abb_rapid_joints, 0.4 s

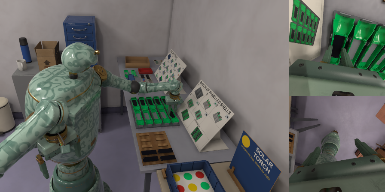R joints 117 93 -61 139 -127 164 -173, 238 -364 317, 1 1 -100, -43 -90 -1, 110. L joints 50 45 -20 74 98 -134 -14, 530 467 50, 0 0 -100, -91 -42 0, 29. Torso joints 296. Base. Camera 601 -789 895, -19 84 -51, 97 25 6
T_ROB_R: MoveAbsJ [116.8,93.1,-61.4,139.5,-127.0,164.2,-173.0], vmax, fine, tool0;
T_ROB_R: g_MoveTo 110.0;
T_ROB_L: MoveAbsJ [49.9,44.6,-19.5,73.6,97.9,-134.1,-13.6], vmax, fine, tool0;
T_ROB_L: g_MoveTo 29.1;
Set_torso [295.5];
Set_base [0.0,0.0,0.0];

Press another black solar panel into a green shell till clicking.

T_ROB_L: MoveAbsJ [48.7,43.7,-19.1,72.6,94.9,-131.3,-16.4], vmax, fine, tool0;
T_ROB_L: g_MoveTo 0.0;
